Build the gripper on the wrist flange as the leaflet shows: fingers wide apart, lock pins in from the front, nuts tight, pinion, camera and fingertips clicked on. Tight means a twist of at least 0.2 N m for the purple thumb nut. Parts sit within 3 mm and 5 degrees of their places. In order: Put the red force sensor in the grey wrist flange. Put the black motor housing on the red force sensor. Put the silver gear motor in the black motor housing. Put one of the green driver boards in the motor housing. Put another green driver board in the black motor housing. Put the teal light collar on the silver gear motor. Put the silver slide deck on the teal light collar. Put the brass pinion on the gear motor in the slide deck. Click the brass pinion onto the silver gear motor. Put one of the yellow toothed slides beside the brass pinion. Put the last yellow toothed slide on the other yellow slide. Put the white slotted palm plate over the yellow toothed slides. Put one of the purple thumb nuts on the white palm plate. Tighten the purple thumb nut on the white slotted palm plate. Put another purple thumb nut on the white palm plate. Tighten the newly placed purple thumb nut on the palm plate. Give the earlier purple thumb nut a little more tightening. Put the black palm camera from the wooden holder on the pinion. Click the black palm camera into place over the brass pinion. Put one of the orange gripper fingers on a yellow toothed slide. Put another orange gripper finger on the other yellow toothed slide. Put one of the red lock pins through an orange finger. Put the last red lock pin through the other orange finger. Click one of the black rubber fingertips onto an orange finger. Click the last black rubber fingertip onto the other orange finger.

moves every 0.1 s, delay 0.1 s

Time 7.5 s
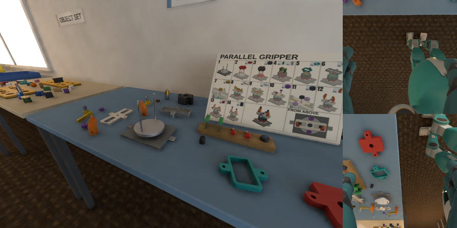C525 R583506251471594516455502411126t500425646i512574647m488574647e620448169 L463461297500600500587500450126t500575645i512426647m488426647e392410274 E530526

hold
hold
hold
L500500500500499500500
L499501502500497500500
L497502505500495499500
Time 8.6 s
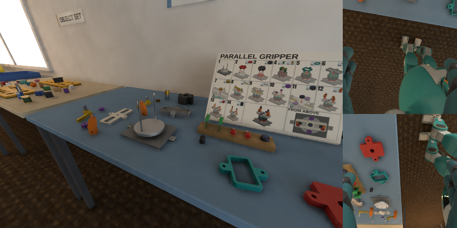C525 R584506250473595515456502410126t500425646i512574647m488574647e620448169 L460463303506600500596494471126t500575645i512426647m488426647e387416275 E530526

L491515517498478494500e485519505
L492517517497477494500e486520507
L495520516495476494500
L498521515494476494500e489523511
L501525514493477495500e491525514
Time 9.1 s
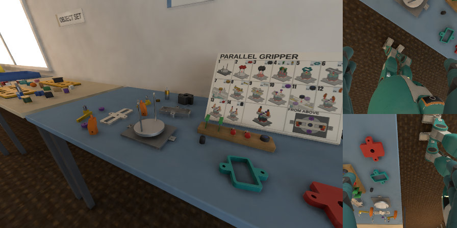C525 R584506250473595516456502410126t500425646i512574647m488574647e620448169 L457472311518598499597482515126t500575645i512426647m488426647e379427280 E530526

L505526512493478495500e494525516
L508527509492479496500e497523517
L511528506491480497500e500522519
L514528504491481498500e503521520
L516527502492483500500e506519520
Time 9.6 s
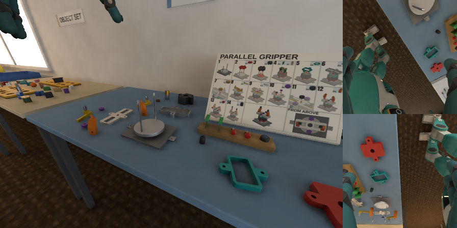C525 R584506250473595516456502410126t500425646i512574647m488574647e620448169 L461487316528596493581481555126t500575645i512426647m488426647e378441290 E530526

L518525500493486500500e509515519
L517523498493487501500e510513518
L517520497494488501500e510509516
L515518496495490502500e511507515
L514516495495492502500e511507514
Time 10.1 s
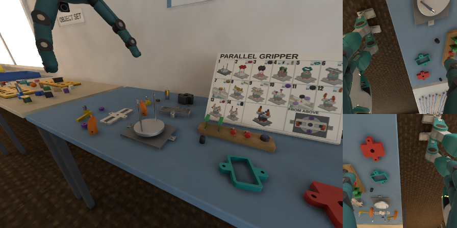C525 R584506250473595515456502410126t500425646i512574647m488574647e620448169 L470500316529595487564491576126t500575645i512426647m488426647e383447299 E530526

L512514495496493502500e509504511
L509511496498495502500
L506507497499496501500
L504505498499497501500
hold
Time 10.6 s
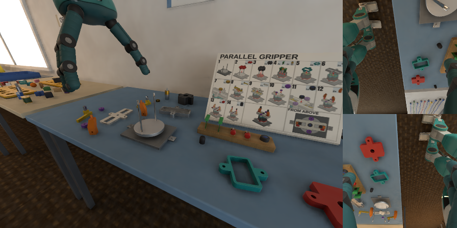C525 R584506250473595515456502410126t500425646i512574647m488574647e620448169 L475506313527595485556497583126t500575645i512426647m488426647e387449304 E530526

hold
hold
R499508508499500498500t500508500i500492500m500492500
R499517516498499495500t500512500i500488500m500488500
R499527524497499494500t500511500i500489500m500489500
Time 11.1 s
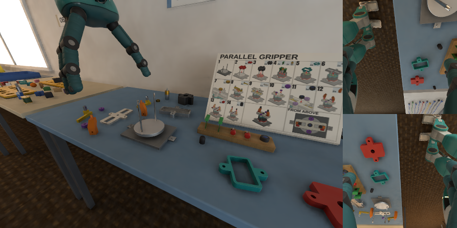C525 R584509253475596514456502410122t500430646i512569647m488569647e622451175 L475506313527595485556497583126t500575645i512426647m488426647e387450304 E530526

R499532529496499493500t500501500i500499500m500499500
R498535531496499492500t500510502i500493502m500493502
R498535531496499491500t500500499i500498500m500498500
R498535531496499491500t500501499
R498534531496498492500t500502500i500499500m500499500
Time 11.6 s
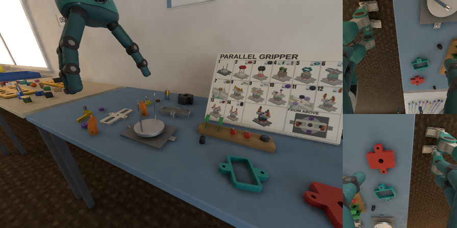C525 R583527268488599506459501409102t500440646i512559648m488559648e623464200 L475506313527595485556498583126t500575645i512426647m488426647e387449304 E530526

R498532529496498492500t500516501i500489501m500489501
R499529525497499493500t500503500i500499500m500499500
R499522519498499495500t500508500i500494500m500494500
R499516513499499496500t500491498i500506498m500506498
R500508507t500492499
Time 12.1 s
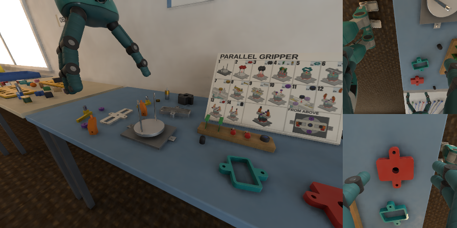C525 R583542281500600499461499408089t500447647i512554648m488554648e618473217 L475506313527595485556498583126t500575645i512426647m488426647e387449304 E530526

R500502502500500499500t500492499i500506499m500506499
R500500500
hold
R499501500
R496507502
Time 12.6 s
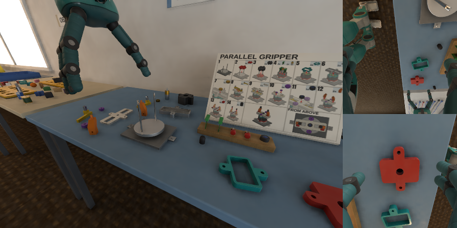C525 R583543283502600499461500408104t500439646i512560647m488560647e617473218 L475506313527595485556498583126t500575645i512426647m488426647e387450304 E530526

R492515504
R491521505
R491522505
R494521504
R497518502
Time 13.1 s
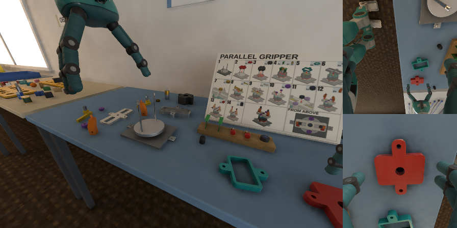C525 R578554285502600499461500408104t500439646i512560647m488560647e615480222 L475506313527595485556498583126t500575645i512426647m488426647e387450304 E530526

R499514501
R499509500
R499505499
hold
hold
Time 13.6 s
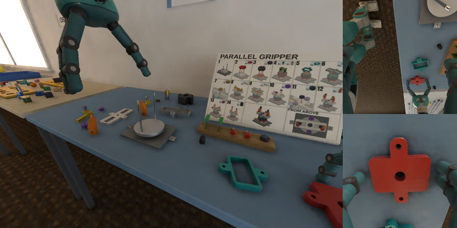C525 R578558285502600499461500408104t500439646i512560647m488560647e614482222 L475506313527595485556497583126t500575645i512426647m488426647e387449304 E530526

Rt500506500i500496500m500496500
Rt500514500i500488500m500488500
Ri500488500m500488500
Ri500488500m500488500
Rt500496500i500488500m500488500
Rt500494500i500499500m500499500
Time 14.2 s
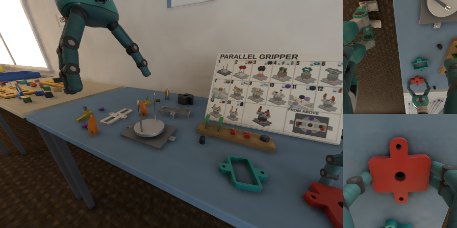C525 R578558285502600499461500408081t500449646i512547647m488547647e614482222 L475506313527595485556498583126t500575645i512426647m488426647e387450304 E530526

Rt500501501i500499500m500499500
Rt500510501i500498500m500498500
Rt500514500i500489500m500489500
R500500500i500488499m500488499
Rt500511499i500488499m500488499
R500498501
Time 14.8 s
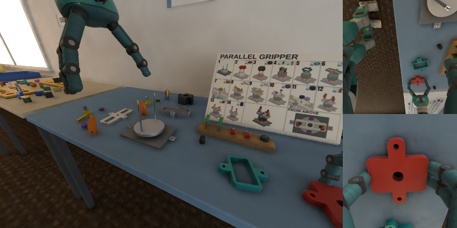C525 R578558285502600499461500408079t500448646i512545647m488545647e614482222 L475506313527595485556498583126t500575645i512426647m488426647e387450304 E530526

R500496501t500513500
R500492500
R500488499
R500484500
R500483501
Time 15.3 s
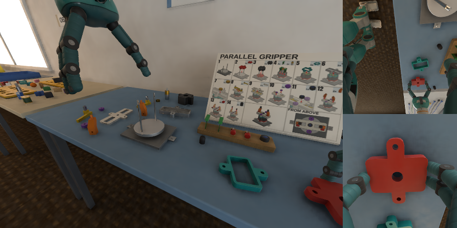C525 R578554285502600499461500408079t500448646i512544646m488544647e614480222 L475506313527595485556497583126t500575645i512426647m488426647e387449304 E530526

R500486501
R500492500
R500496500
hold
hold
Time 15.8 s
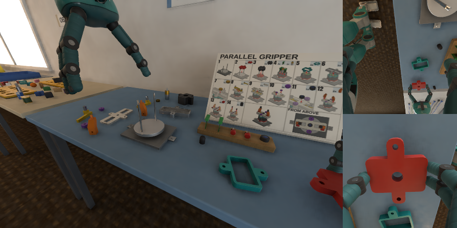C525 R578549285502600499461500408079t500448646i512544646m488544647e615478222 L475506313527595485556498583126t500575645i512426647m488426647e387449304 E530526

hold
R501492493500497500500
R502483486500492501500
R504474480500488501500
R504469475499485500500
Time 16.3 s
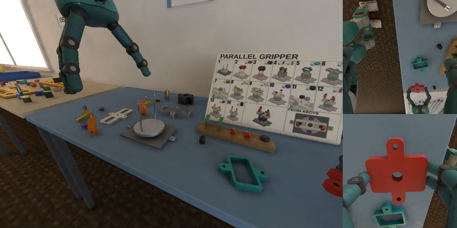C525 R579543280501600500471500404079t500448646i512544646m488544647e618473217 L475506313527595485556498583126t500575645i512426647m488426647e387449304 E530526

R505466473499484500500
R505466473500484500500
R505466473500484500500
R505466473499484500500e506475473
R505466473499483501500
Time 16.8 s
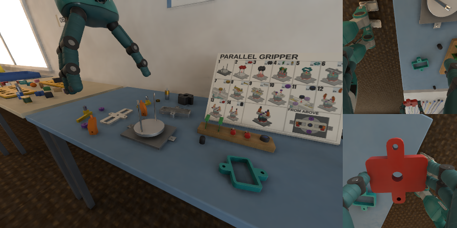C525 R581526267501600500499500400079t500448646i512544646m488544647e622464205 L475506313527595485556498583126t500575645i512426647m488426647e387449304 E530526

R505466474499484501500
R504469475499485500500
R504472478500487500500
R503478483500490500500
R502485488499493500500
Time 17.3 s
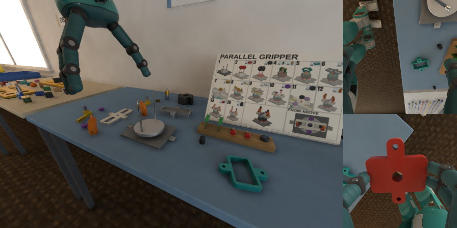C525 R584509252501600500528500404079t500448646i512544646m488544647e623452188 L475506313527595485556498583126t500575645i512426647m488426647e387450304 E530526

R501492494499496500500
hold
hold
hold
B500501500
B501504500
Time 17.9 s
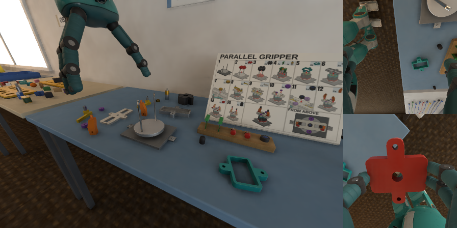C525 R584507251500600499531499405079t500448646i512544646m488544647e622451187 L475506313527595485556498583126t500575645i512426647m488426647e387450304 E530526

B503508501
B504512502
B506516502
B507519502
B508522503
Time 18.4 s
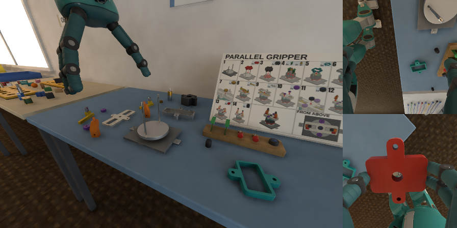C526 R581507248500600499532499405079t500448646i512544646m488544647e620451185 L471507310527595485555497583126t500575645i512426647m488426647e383450300 E530526

B509526503
B510529503
B511532504
B511534504
B512535504
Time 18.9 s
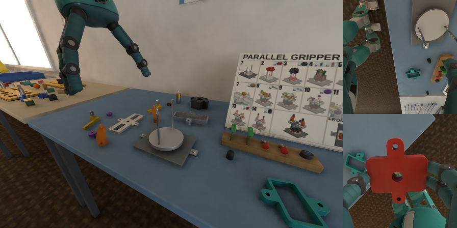C526 R581510249500600499531499405079t500448646i512544646m488544647e619454185 L472510311527595485555498583126t500575645i512426647m488426647e384453302 E530526

B513536504
B513537505
B513538505
B513538505
B513538504
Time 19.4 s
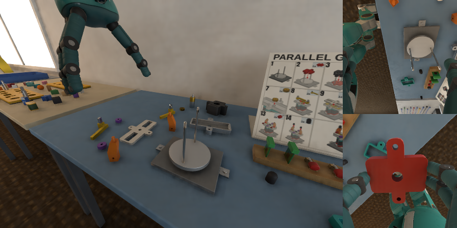C526 R578509251501600499532499405079t500448646i512544646m488544647e617453187 L468508312527595485555498583126t500575645i512426647m488426647e381452302 E530526

B512537504
B512536504
B512534504
B511532504
B510529504
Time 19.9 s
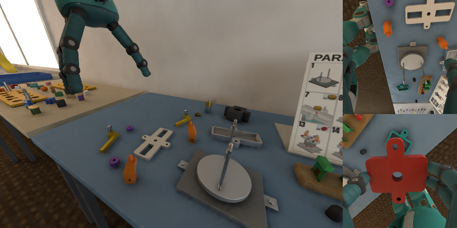C525 R581513251501600499531499405079t500448646i512544646m488544647e619457187 L471512313527595485555498583126t500575645i512426647m488426647e384456303 E530526

B509526503
B508523503
B507520502
B506516502
B504513501
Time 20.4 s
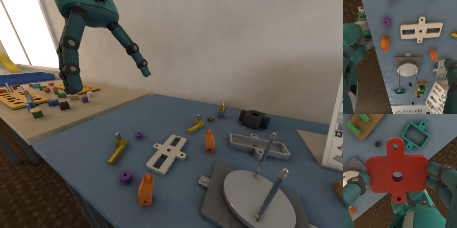C525 R582509250501600499531499405079t500448646i512544646m488544647e620453186 L473509312527595485556498583126t500575645i512426647m488426647e385452302 E530526

B503509501
hold
hold
hold
hold
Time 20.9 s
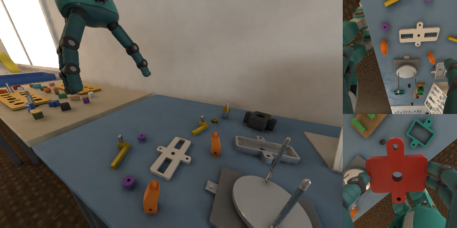C526 R585510248500600499531499405079t500448646i512544646m488544647e623454185 L476509311527595485556498583126t500575645i512426647m488426647e388453302 E530526

hold
hold
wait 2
E498500
E482502
E453505
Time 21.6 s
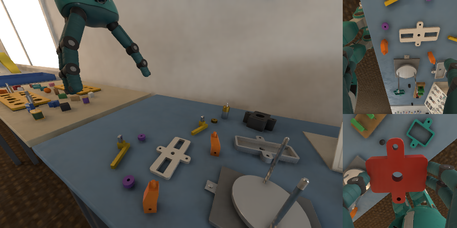C526 R584510249501600499531499405079t500448646i512544646m488544647e623454185 L475509311527595485556498583126t500575645i512426647m488426647e387453302 E529526

E419510
E394513
E385514
E395512
E423509
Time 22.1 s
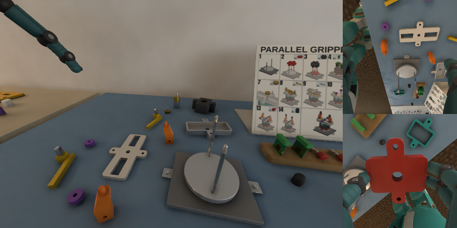C528 R573506274501600499563499422079t500448646i512544646m488544647e631450227 L449506294530595495523498597126t500575645i512426647m488426647e370449254 E503529

hold
hold
hold
hold
hold
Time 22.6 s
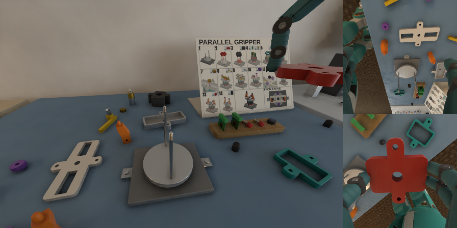C530 R549507295501600500584499446079t500448646i512544646m488544647e619451270 L426507274530595505491498600126t500575645i512426647m488426647e363450212 E491530

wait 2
R490500500500496500500
R478500499500492500500
R466499499500488500500
R458499500500485500500
R455500499500484500500
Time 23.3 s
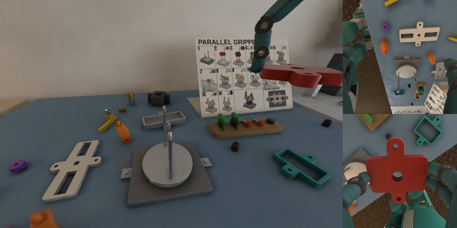C531 R538507295501600500591499459079t500448646i512544646m488544647e609454281 L425507274530595505490498600126t500575645i512426647m488426647e363450211 E491530

R455501498500483501500
R456504499500483501500
R456507499501484501500e459505522
R457510499501484500500e459505518
R459513499500484500500e460509515
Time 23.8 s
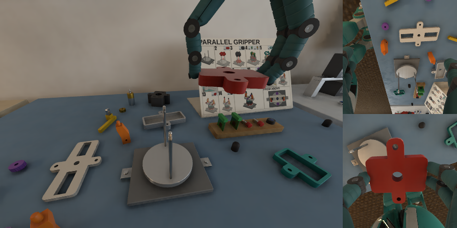C531 R514510294501600500599499489079t500448646i512544646m488544647e586458295 L425507274530595505490498600126t500575645i512426647m488426647e363450211 E491530

R464516499500485501500e465511511
R470520498500486501500
R478516499501489501500
R485512500501493501500
R492506500
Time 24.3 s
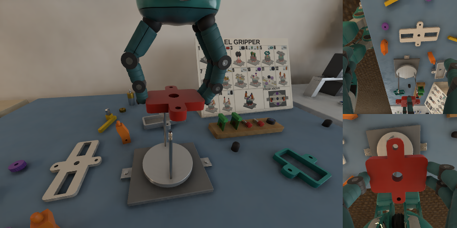C531 R497518294500600500599500514079t500448646i512544646m488544647e572464299 L425507274530595505490498600126t500575645i512426647m488426647e363450211 E491530

R498502500500499500500
hold
hold
R500502500
R500506500
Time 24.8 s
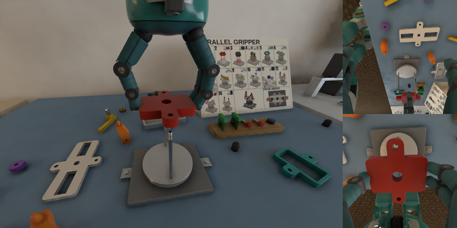C531 R496520294500600501599500516079t500448646i512544646m488544647e571464299 L425507274530595505490498600126t500575645i512426647m488426647e363450211 E491530

R500509500
R501509500
R500509500
R500509500
R500508500
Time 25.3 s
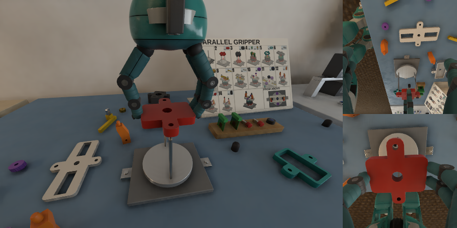C531 R496525294500600500599500516079t500448646i512544646m488544647e571467299 L425507274530595505490498600126t500575645i512426647m488426647e363450211 E491530

R500506500
R500505500
R500504500
hold
hold
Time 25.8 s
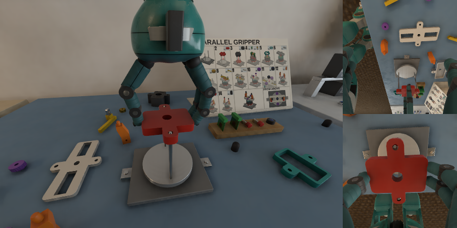C531 R496527294500600501599500516079t500448646i512544646m488544646e571468299 L425507274530595505490498600126t500575645i512426647m488426647e363450211 E491530

R500501500500500500500
R500499500
R500498500
R500497500
hold
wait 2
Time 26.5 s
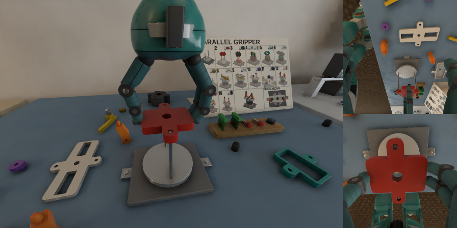C531 R496526294500600501599500516079t500448646i512544646m488544646e571468299 L425507274530595505490497600126t500575645i512426647m488426647e363450211 E491530

R500501500
R500503500
R500503500
R500502500
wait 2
R500501500
R500499500
